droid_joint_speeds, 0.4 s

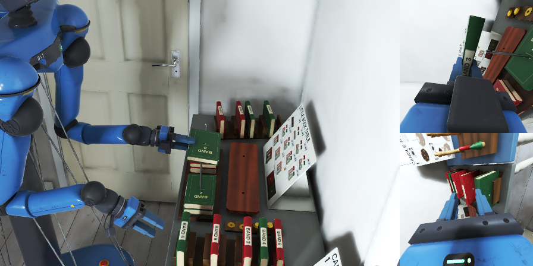R joints 4 -28 140 4 -57 -94, 431 -228 220, 82 0 -58, -58 1 -82, 42. L joints -18 -22 128 -39 -30 -53, 505 150 279, 99 0 -13, -13 1 -99, 22. Torso joints 681. Base. Camera 626 -1126 1209, -6 82 -57, 100 8 2

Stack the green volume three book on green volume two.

[0.00, 0.00, 0.00, 0.00, 0.00, 0.00, 0.56, -0.23, -0.02, -0.40, -1.56, 0.21, 1.58, 1.00, 0.000, 0.000, 0.000, 0.000]
